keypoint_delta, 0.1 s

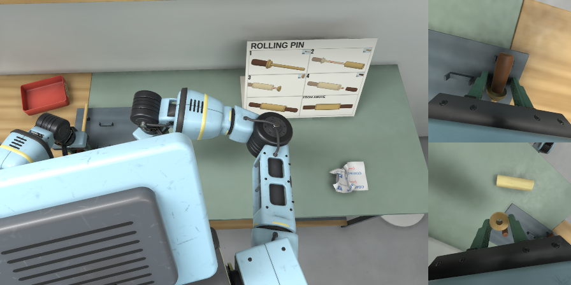R -162 901 364, 0 100 1, -65 1 -76, 38. L -471 1073 395, 1 100 1, -100 1 -3, 48. Base. Camera 1097, 0 93 37, 100 0 0

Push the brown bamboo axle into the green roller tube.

R500500500475501471525500528 L500500500540500501460501499 B500500500
